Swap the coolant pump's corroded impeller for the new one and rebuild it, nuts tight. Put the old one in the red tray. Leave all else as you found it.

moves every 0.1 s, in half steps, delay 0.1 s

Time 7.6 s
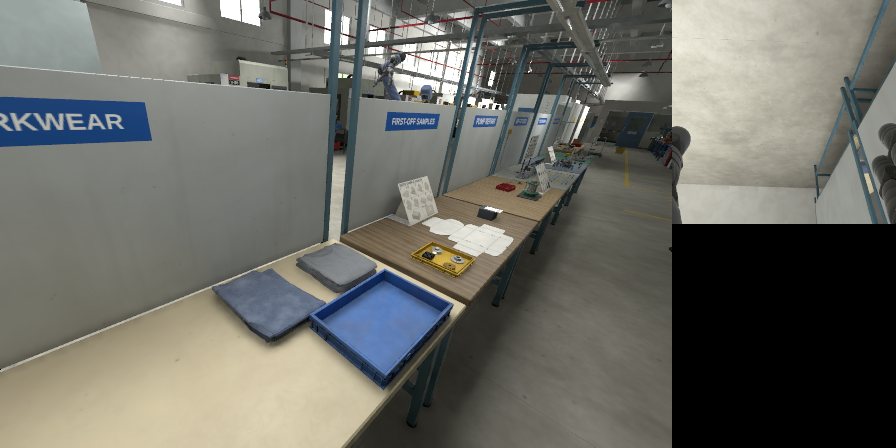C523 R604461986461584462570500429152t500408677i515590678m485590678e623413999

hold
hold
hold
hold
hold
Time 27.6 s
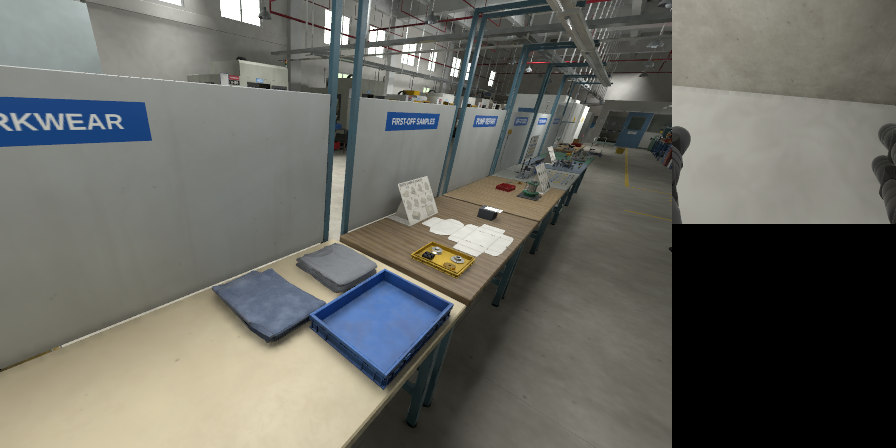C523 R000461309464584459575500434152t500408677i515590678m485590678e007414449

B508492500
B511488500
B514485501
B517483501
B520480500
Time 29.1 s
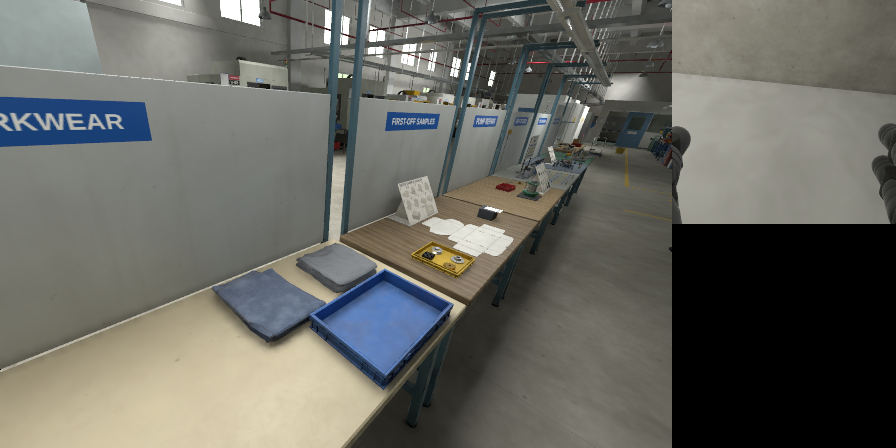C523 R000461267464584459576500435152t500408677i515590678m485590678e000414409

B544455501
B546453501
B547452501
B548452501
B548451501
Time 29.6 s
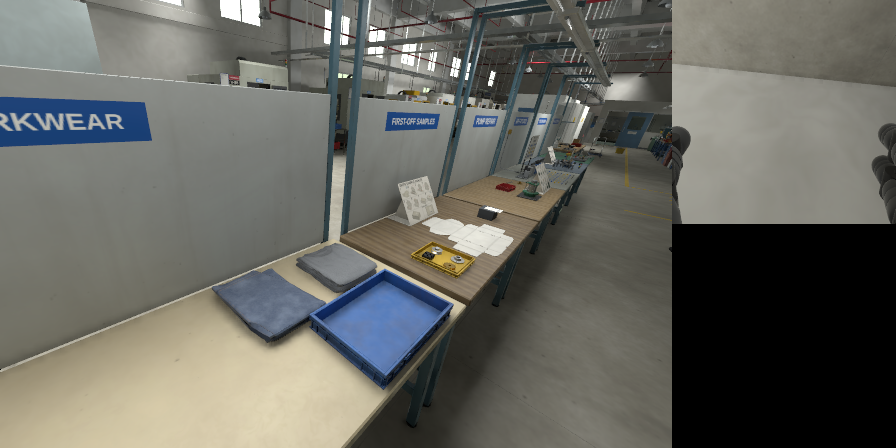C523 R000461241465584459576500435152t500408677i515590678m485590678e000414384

B549449501
B550449502
B550449502
B550449501
B550449501
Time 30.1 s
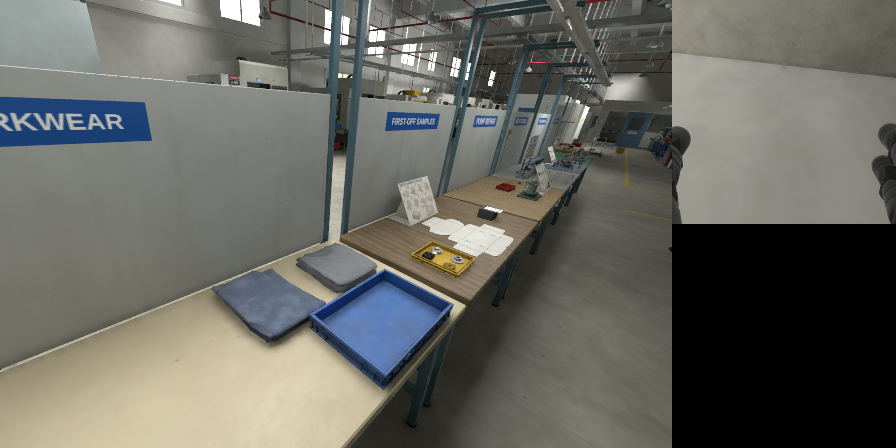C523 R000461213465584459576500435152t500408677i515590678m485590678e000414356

B550449501
B550449501
B549450501
B548451502
B547452502
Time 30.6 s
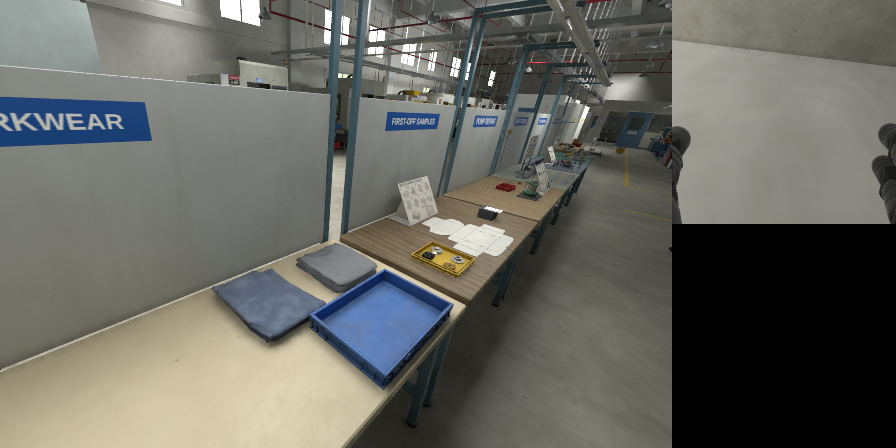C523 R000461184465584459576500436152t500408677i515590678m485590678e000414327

B546453501
B545454501
B544456501
B542457501
B540459501
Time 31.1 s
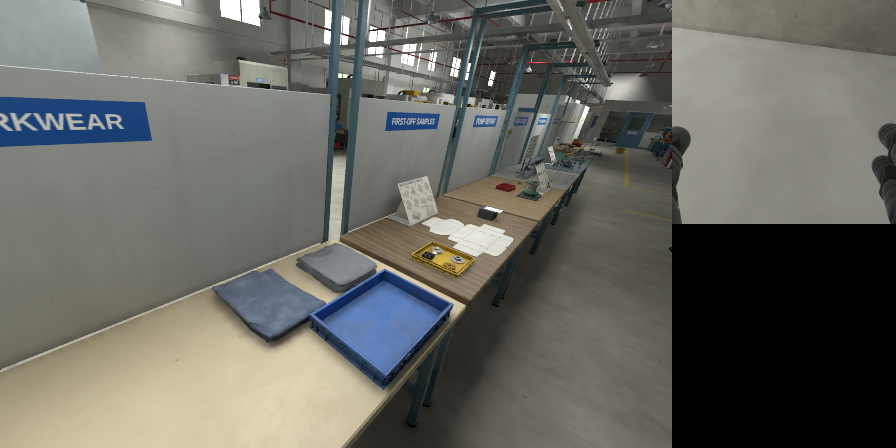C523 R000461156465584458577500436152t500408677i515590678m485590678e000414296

B538461501
B536463501
B534465501
B532468501
B529470501
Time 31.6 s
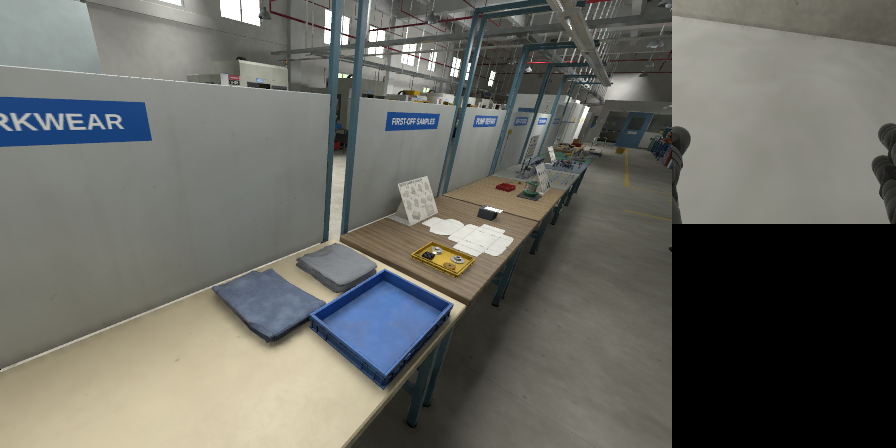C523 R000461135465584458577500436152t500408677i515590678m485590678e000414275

B527473501
B524475500
B521478500
B519481501
B516484501
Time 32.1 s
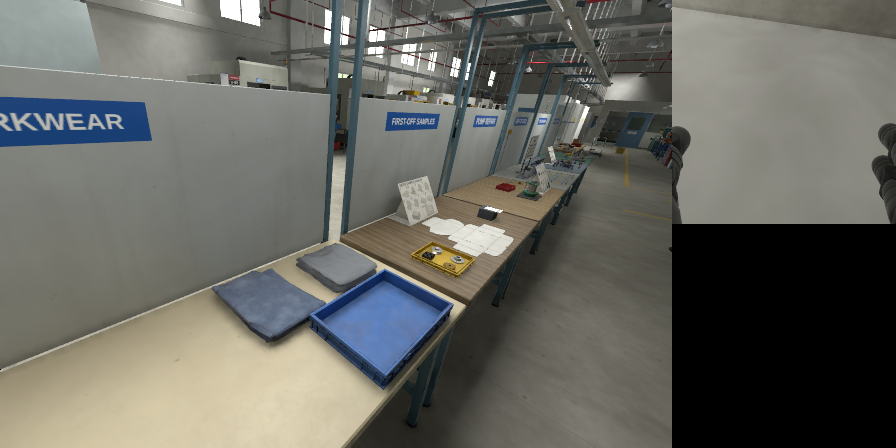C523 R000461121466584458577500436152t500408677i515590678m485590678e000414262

B513487500
B510490500
B507492500
B504495500
B502498501
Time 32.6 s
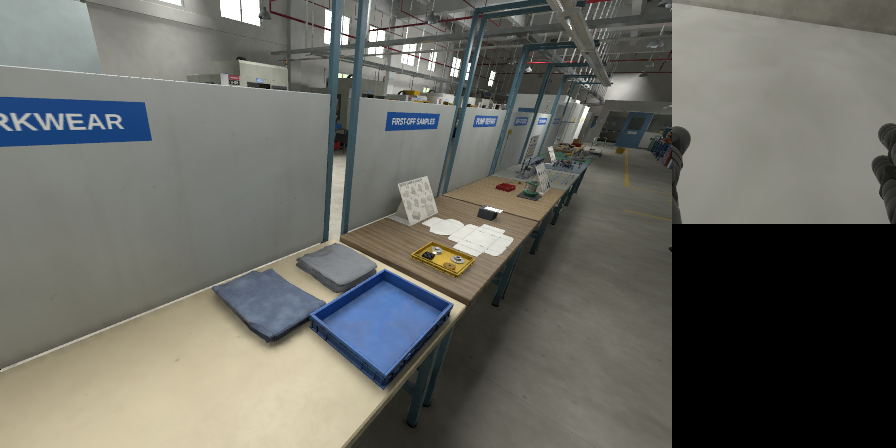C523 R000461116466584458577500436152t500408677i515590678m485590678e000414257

B504497505
B508494512
B513489519
B517485527
B522481534
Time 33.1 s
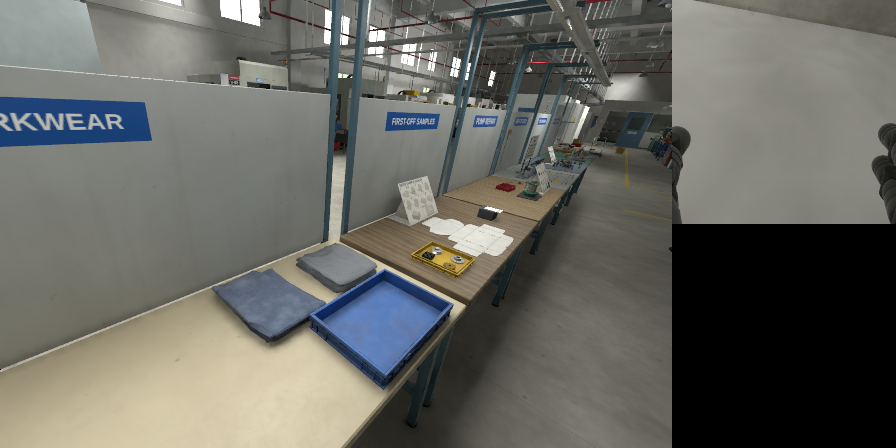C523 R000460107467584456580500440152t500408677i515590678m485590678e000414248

B527478541
B532474548
B536471555
B540468560
B544465565
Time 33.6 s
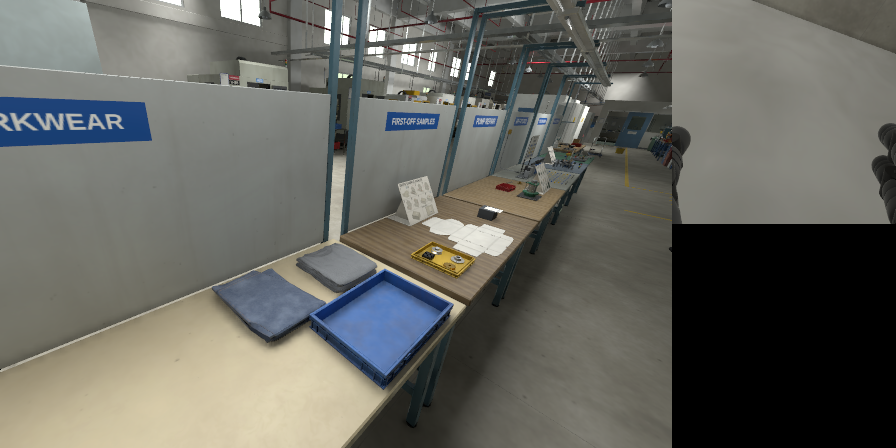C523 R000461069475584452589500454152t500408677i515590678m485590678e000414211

B548462570
B551461574
B553459578
B556457581
B558456584
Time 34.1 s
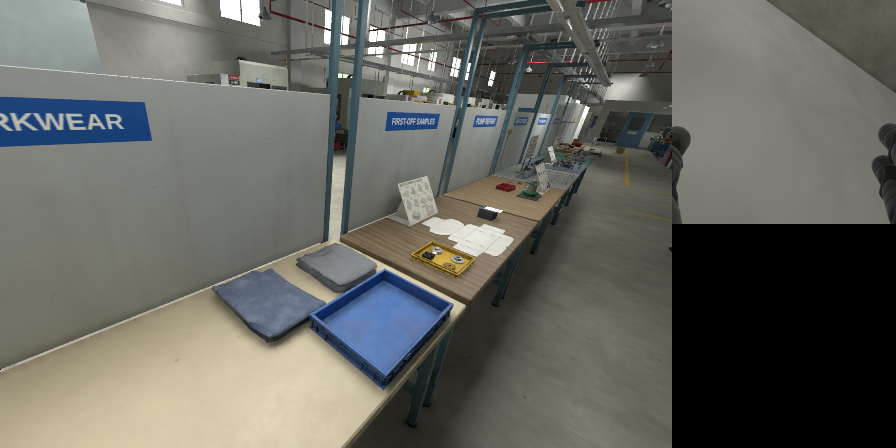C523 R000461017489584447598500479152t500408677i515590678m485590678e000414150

B558456585
B559455587
B560455587
B560455587
B559455586
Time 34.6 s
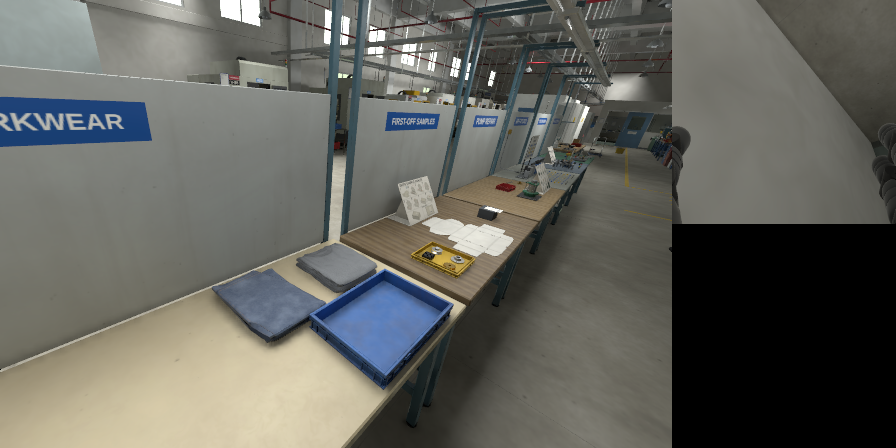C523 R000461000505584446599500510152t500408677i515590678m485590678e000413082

B558456584
B557457582
B554458579
B551460576
B549462572
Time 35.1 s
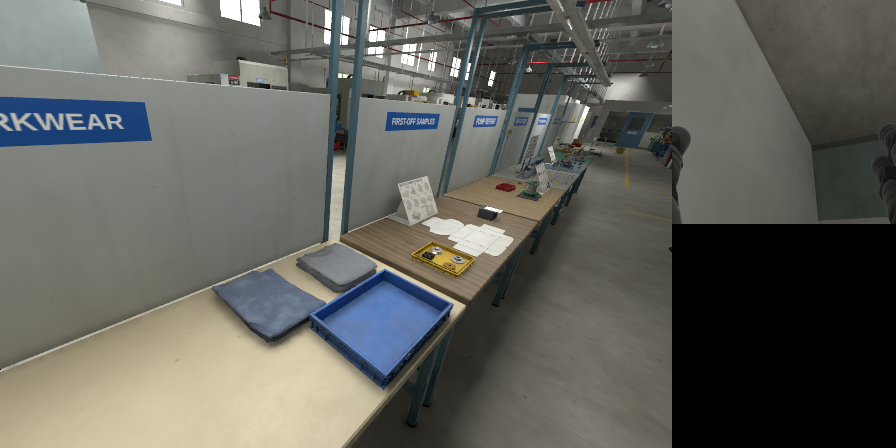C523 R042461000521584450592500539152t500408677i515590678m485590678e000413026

B546464568
B542467562
B538470557
B535473551
B530476544
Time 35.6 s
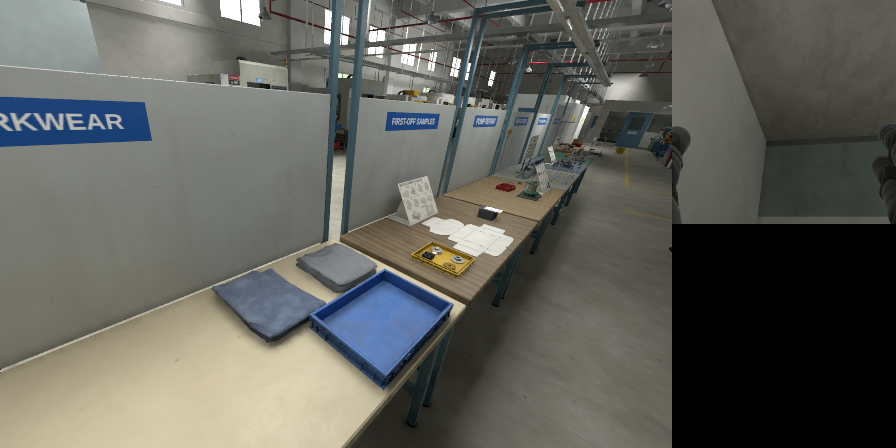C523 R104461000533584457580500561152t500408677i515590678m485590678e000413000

B525479537
B520483531
B515487523
B510491515
B505496508
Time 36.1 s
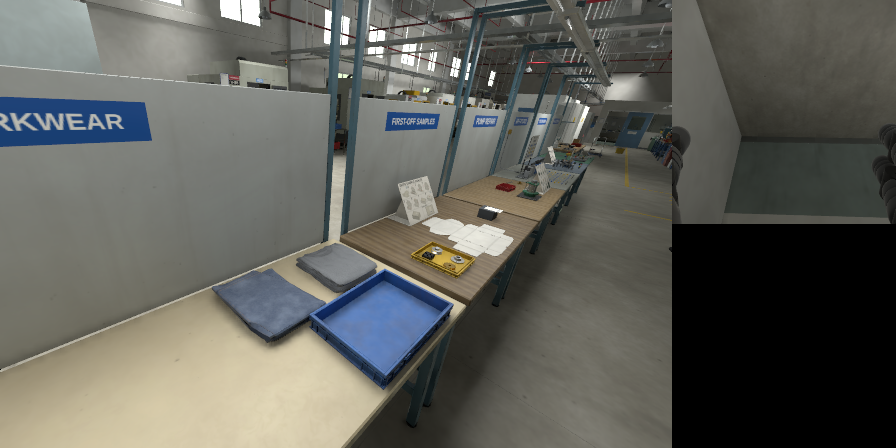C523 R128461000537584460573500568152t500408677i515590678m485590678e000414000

hold
hold
hold
hold
hold
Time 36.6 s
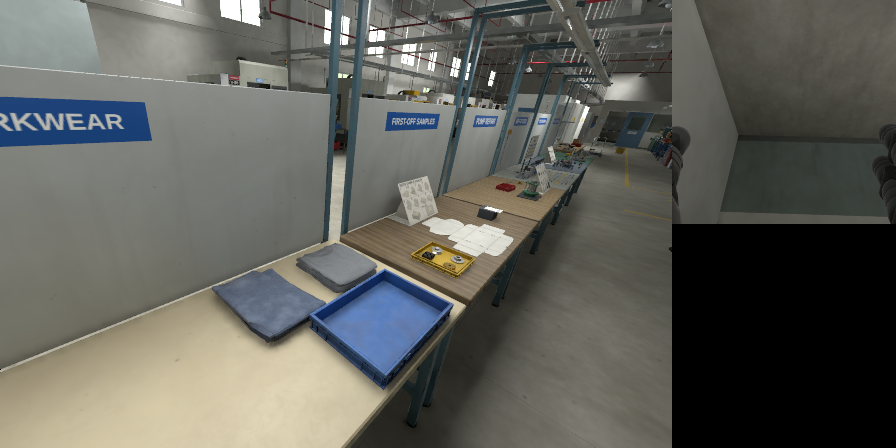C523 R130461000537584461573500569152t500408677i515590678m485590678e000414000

hold
hold
hold
hold
hold
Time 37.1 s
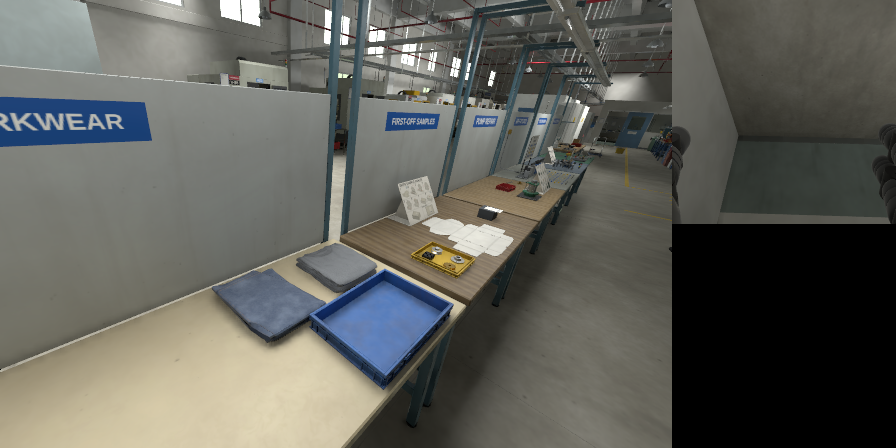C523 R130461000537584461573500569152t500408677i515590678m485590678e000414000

hold
B501498500
B503496501
B505493502
B507491502
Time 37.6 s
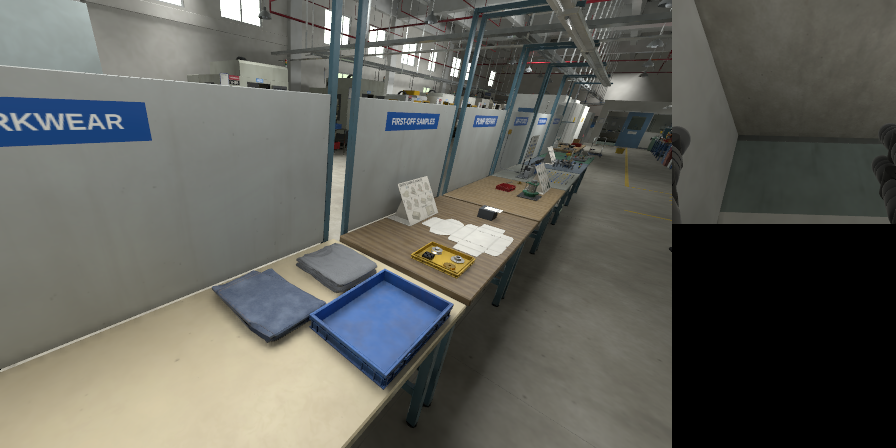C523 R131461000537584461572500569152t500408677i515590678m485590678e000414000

B510488503
B512485503
B513482504
B515479504
B517477505
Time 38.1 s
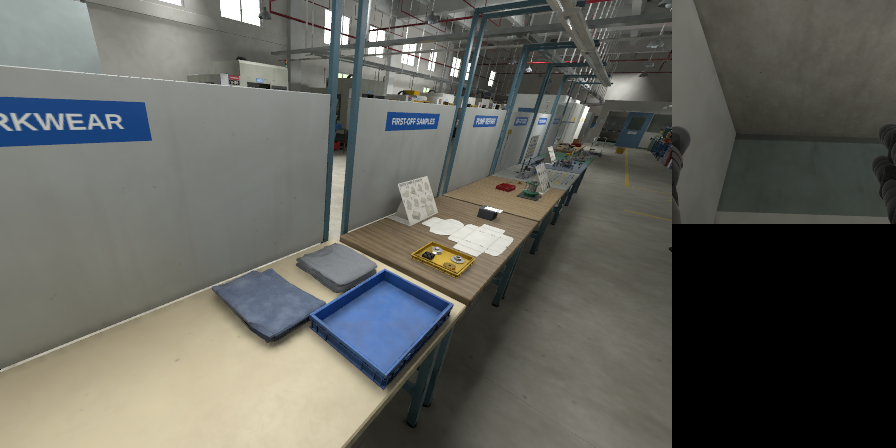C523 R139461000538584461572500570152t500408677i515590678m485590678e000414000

B519475506
B521472506
B523470506
B525468507
B526465508
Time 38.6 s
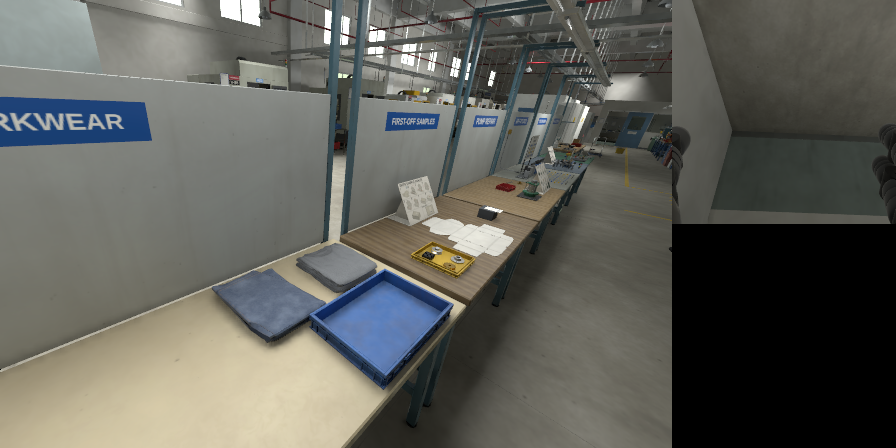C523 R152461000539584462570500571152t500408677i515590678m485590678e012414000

B527463508
B529462509
B531460509
B532458509
B533456509
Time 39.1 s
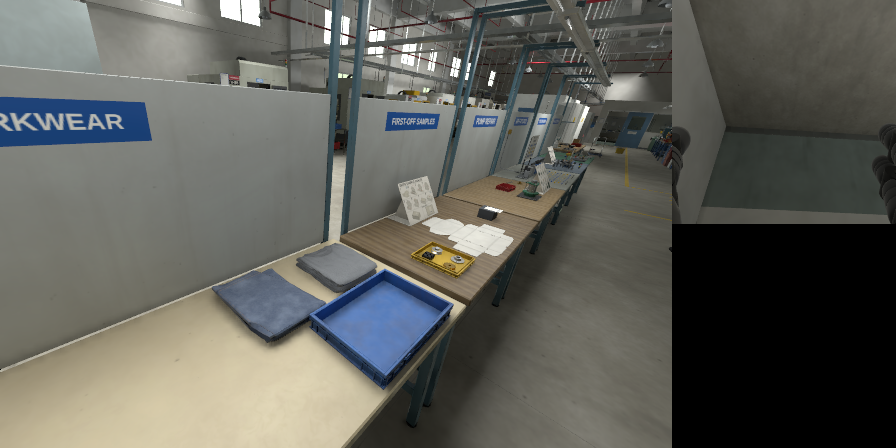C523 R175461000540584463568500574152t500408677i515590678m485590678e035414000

B534455510
B535454511
B536453511
B537452510
B538450510
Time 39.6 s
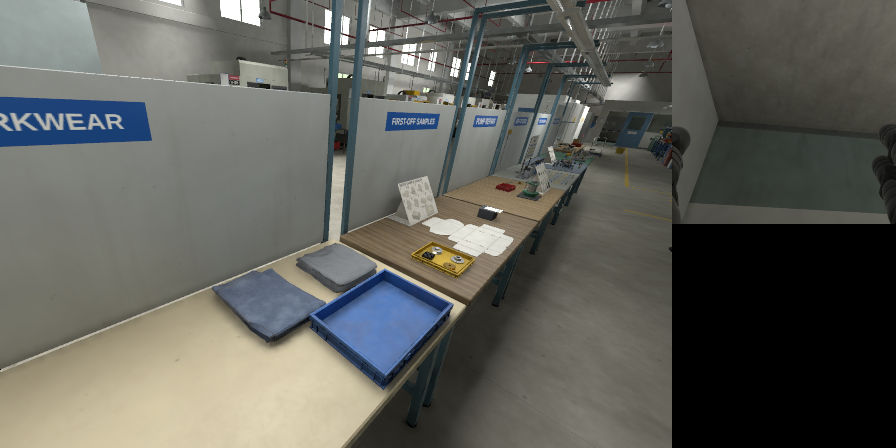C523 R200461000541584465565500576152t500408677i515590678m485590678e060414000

B538450511
B538450512
B539449511
B539448511
B539449511
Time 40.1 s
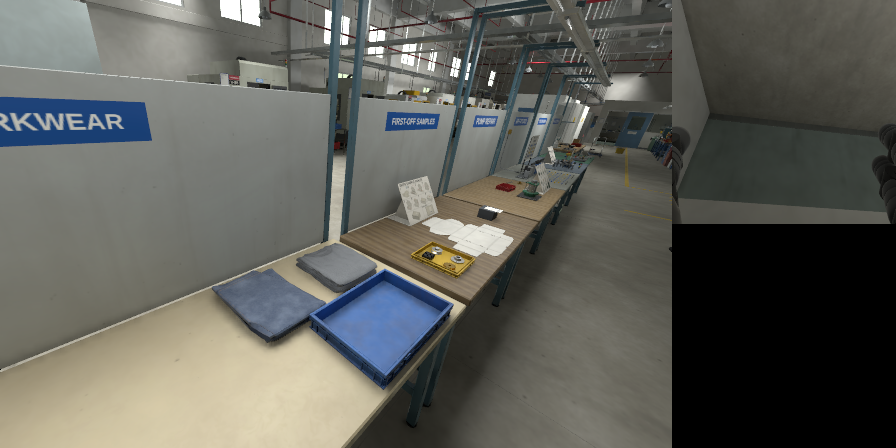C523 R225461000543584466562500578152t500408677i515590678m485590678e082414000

B539449512
B539449512
B539449511
B538450511
B538450511
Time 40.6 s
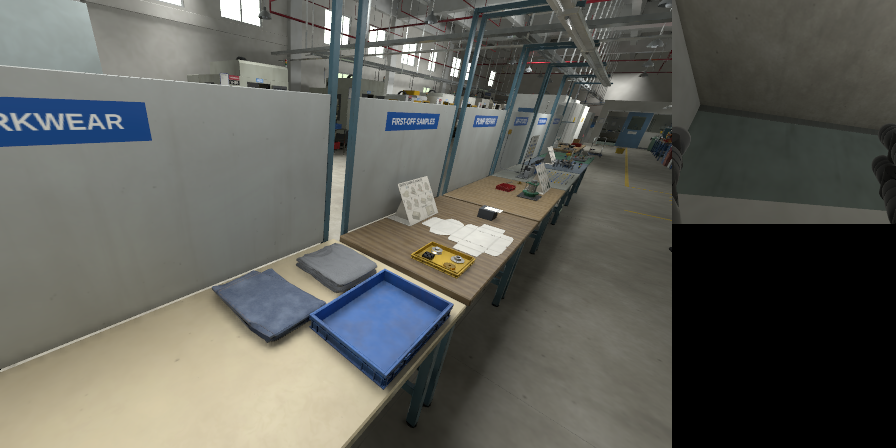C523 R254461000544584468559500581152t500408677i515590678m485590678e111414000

B537451511
B536452510
B536453510
B535454510
B534456510
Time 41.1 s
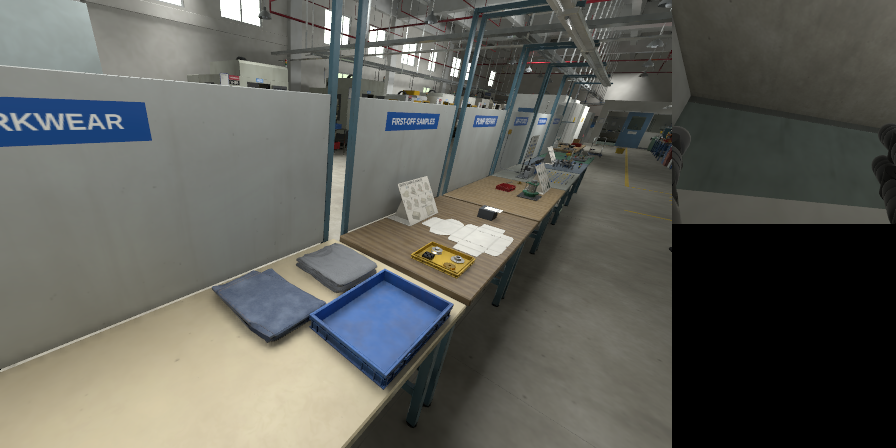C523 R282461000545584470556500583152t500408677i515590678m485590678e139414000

B533457510
B531459509
B529460509
B529462508
B527464508
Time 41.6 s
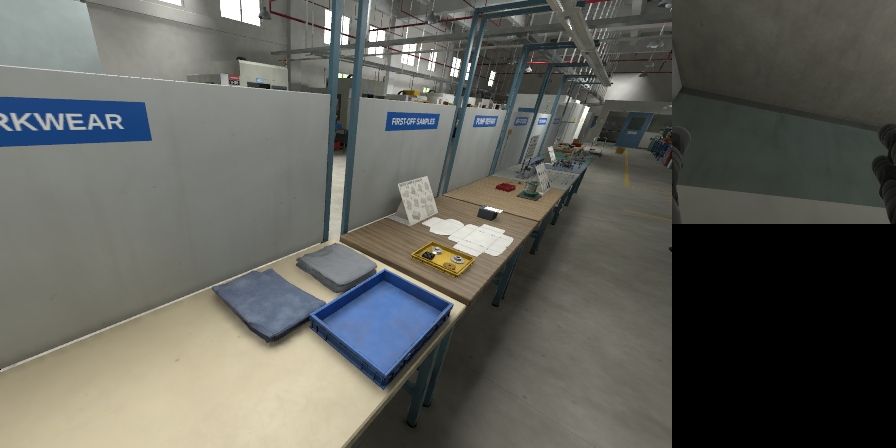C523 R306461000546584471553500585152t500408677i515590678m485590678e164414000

B526466507
B524469507
B522471506
B520473506
B519475506
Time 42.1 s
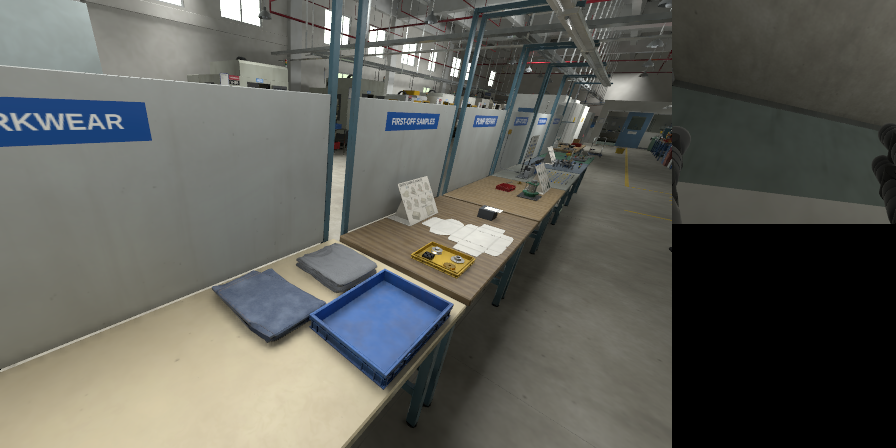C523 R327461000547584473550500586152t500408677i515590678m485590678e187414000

B517478505
B514481504
B512483504
B511486503
B509489502
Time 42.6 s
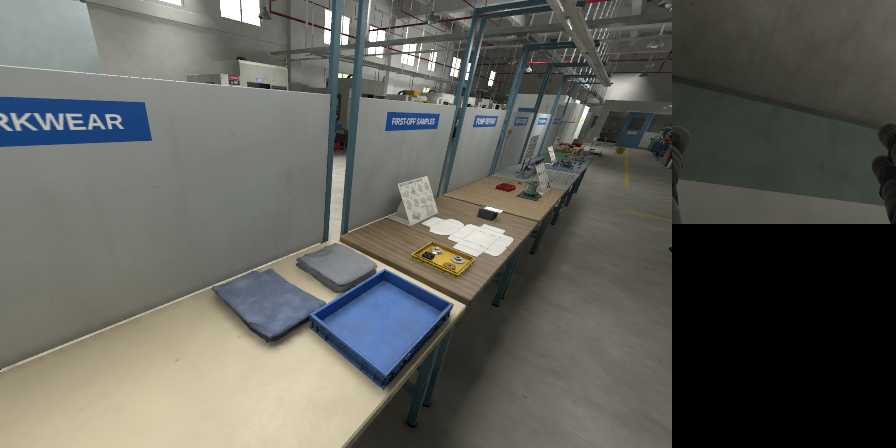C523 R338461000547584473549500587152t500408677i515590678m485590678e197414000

B506491502
B504494502
hold
B502498501
B504496504
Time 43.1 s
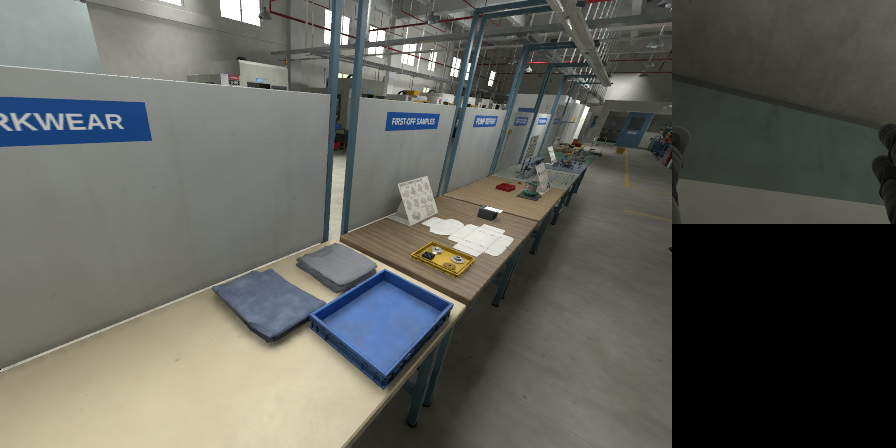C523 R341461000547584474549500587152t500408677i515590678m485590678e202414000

B508494508
B512491513
B517487518
B521484522
B525481526
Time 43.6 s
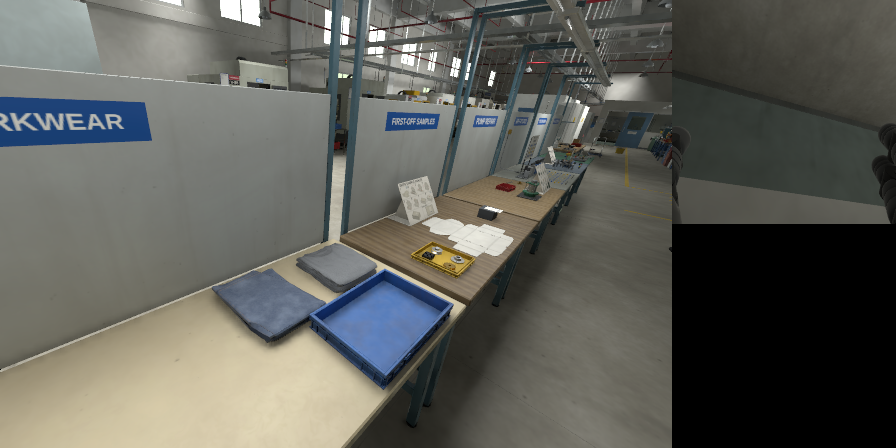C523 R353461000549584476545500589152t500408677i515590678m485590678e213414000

B529478530
B534474535
B537472539
B540470542
B544468545
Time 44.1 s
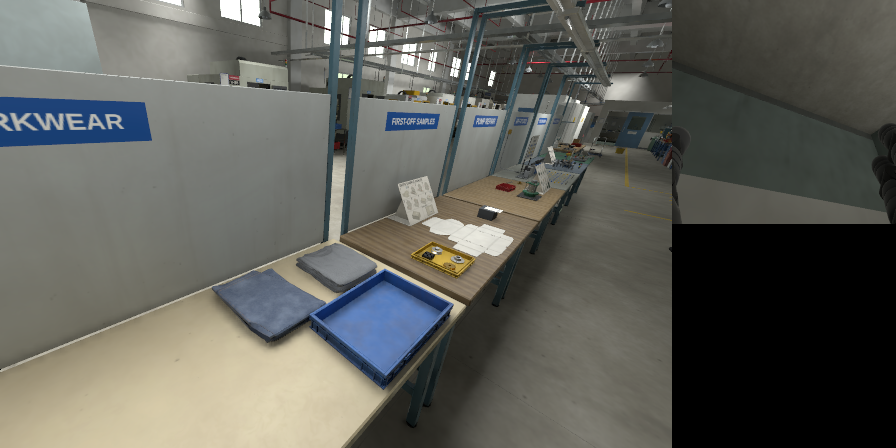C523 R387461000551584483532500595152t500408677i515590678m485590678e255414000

B547465548
B550463551
B553461554
B555460557
B557459559
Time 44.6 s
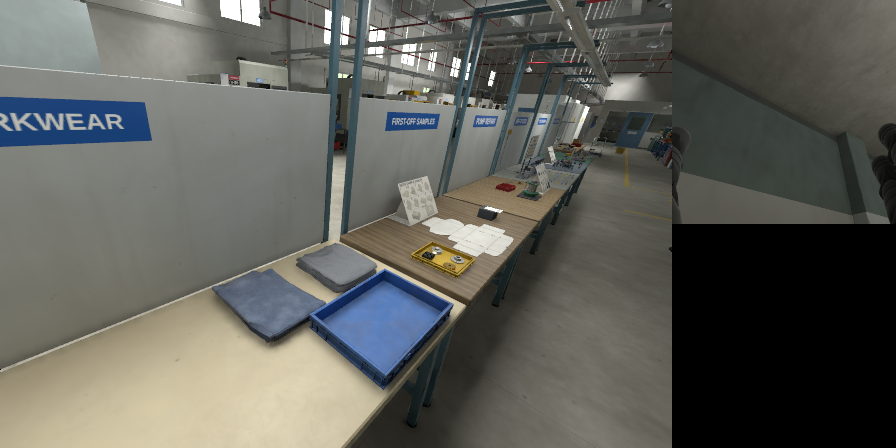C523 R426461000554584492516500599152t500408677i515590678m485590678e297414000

B559458560
B561456562
B562456563
B563455564
B563455564
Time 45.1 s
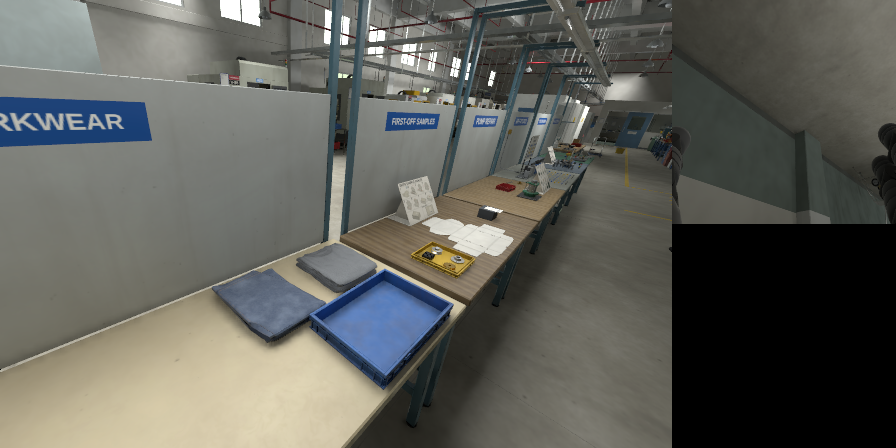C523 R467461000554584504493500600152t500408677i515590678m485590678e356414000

B563455565
B563455564
B563455564
B562455563
B561456562
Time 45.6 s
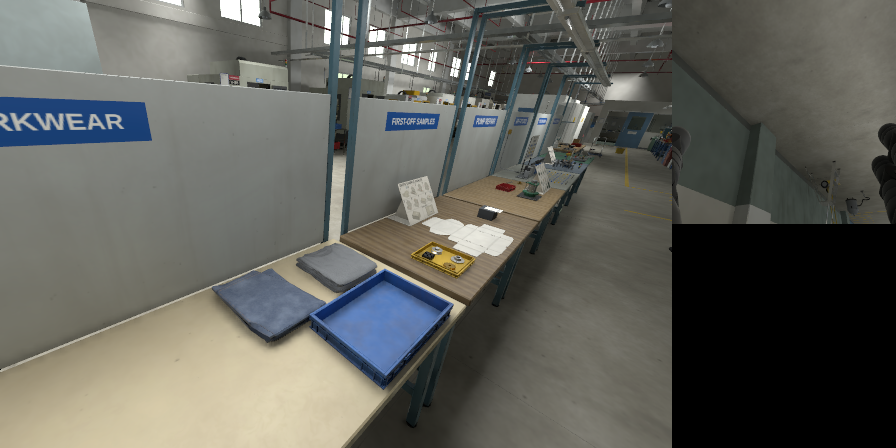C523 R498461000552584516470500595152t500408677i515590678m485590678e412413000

B560457561
B558459559
B555460557
B553461555
B551463552
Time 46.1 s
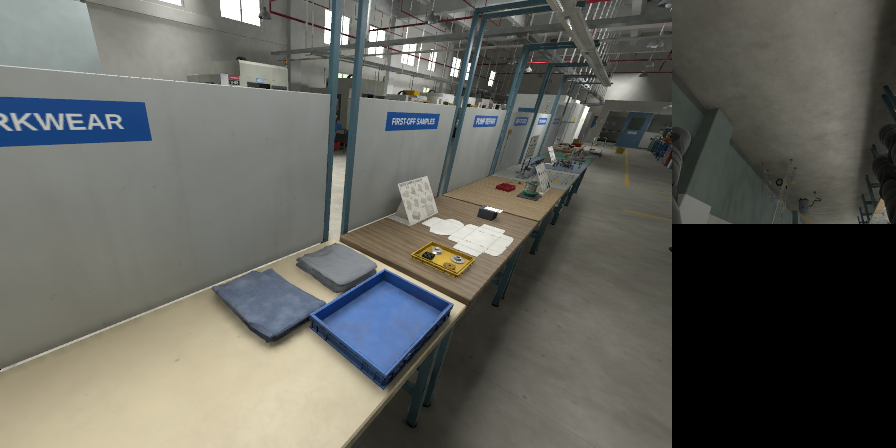C523 R514461052547584527450500587152t500408677i515590678m485590678e455413000

B548465549
B545467546
B541470543
B538472539
B534474535
